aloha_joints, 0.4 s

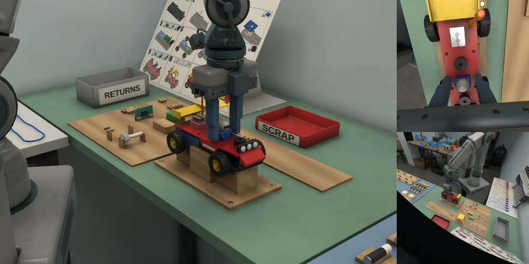R joints 47 20 -37 120 17 46 54, 142 -404 99, -1 1 -100, 53 -85 -1, 40. Torso joints 432. Base. Camera -752 -260 476, 92 -10 -39, -11 -99 -1
[0.818, 0.353, -0.647, 2.090, 0.291, 0.795, 0.946, 0.36, 0.432, 0.000, 0.000, 0.000]

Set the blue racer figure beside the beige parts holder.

[0.825, 0.358, -0.641, 2.093, 0.301, 0.787, 0.934, 0.00, 0.432, 0.000, 0.000, 0.000]
